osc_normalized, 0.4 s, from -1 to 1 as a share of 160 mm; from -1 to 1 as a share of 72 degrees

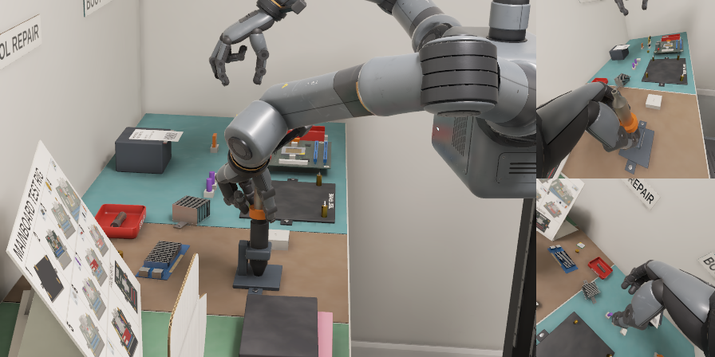R 486 -265 280, -1 0 -100, 100 5 -1, 48, tips 17 15 124, 26 79 124, 6 79 124, -13 40 66. L 474 69 133, -32 -19 -93, -51 86 0, 45, tips 17 -16 123, 26 -78 125, 6 -77 124, -13 -40 66. Base. Camera 601 1472 696, -9 -94 -34, -100 9 3

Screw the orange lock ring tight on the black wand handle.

[0.000, 0.000, 0.000, 0.000, 0.000, 0.000, 0.02, 0.000, 0.000, 0.000, 0.000, 0.000, 0.000, 0.000, 0.000, 0.000, 0.000, 0.000, 0.000, 0.000, 0.000, 0.000, 0.000, 0.000, 0.000, 0.27, -0.001, -0.031, 0.000, -0.006, 0.036, 0.000, 0.000, 0.033, 0.000, 0.000, 0.000, 0.000, 0.000, 0.000, 0.000]
